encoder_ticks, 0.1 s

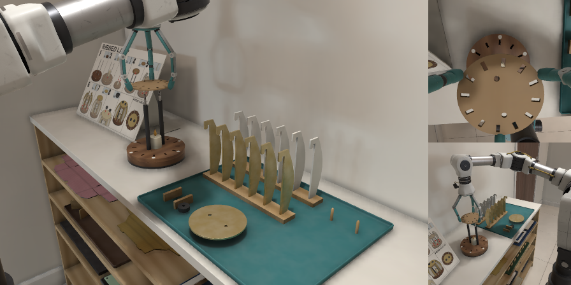R joints 107 2 -90 69 -77 96 8, 514 155 225, 0 -1 -100, -50 -87 1, 107, tips 0 -58 199, 52 31 200, -52 30 200. Torso joints 342. Base. Camera 59 -778 478, 54 75 -39, 81 -58 -1
3266,2066,1022,2829,1170,3142,2134,107,0,-58,199,52,31,200,-52,30,200,342,0,0,2048

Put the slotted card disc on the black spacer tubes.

3258,2069,1018,2838,1162,3131,2135,92,0,-34,198,19,11,196,-19,11,196,342,0,0,2048
